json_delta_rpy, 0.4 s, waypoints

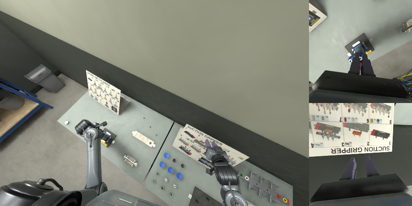R 363 -300 314, 71 0 -71, 0 100 -1, 30. L 249 448 181, 1 0 -100, -87 -50 0, 11. Base. Head 15 64. Camera 220 16 992, 42 11 -90, 26 -97 0

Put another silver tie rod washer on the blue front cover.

{"right": {"position": {"x": 0.0, "y": 0.1, "z": -0.1}}, "left": {"position": {"x": 0.0, "y": 0.0, "z": -6.7}, "rotation": {"roll": 0.3, "pitch": 0.1, "yaw": -0.4}, "grip": 0.09}, "base": {"forward": 0.2, "left": 0.4, "turn_left": 0.0}, "head": {"pan": 0.1, "tilt": 0.0}}
